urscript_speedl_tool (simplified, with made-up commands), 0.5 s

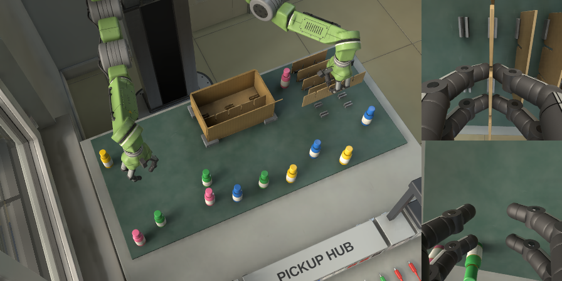R -297 1490 685, 0 100 0, 78 0 62, 31, tips 19 -23 146, 18 23 147, -18 23 146, -18 -24 147. L 390 1531 1029, 1 100 0, -39 0 92, 0, tips 18 5 146, 18 -7 146, -18 -7 145, -18 6 145. Base. Camera 1647, -4 88 47, 100 4 0

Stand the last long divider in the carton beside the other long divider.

right: speedl(in_tool([0.000, 0.000, 0.000, 0.00, 0.00, 0.00]), a=5)
right: rq_move(192)
right: set_thumb([0.000, 0.000, 0.000])
right: set_index([0.000, 0.000, 0.000])
right: set_middle([0.000, 0.000, 0.000])
right: set_ring([0.000, 0.000, 0.000])
left: speedl(in_tool([0.139, 0.058, -0.138, 0.00, 0.00, 0.01]), a=5)
left: rq_move(255)
left: set_thumb([0.000, 0.000, 0.000])
left: set_index([0.000, 0.000, 0.000])
left: set_middle([0.000, 0.000, 0.000])
left: set_ring([0.000, 0.000, 0.000])
set_base([0.000, 0.000, 0.000])
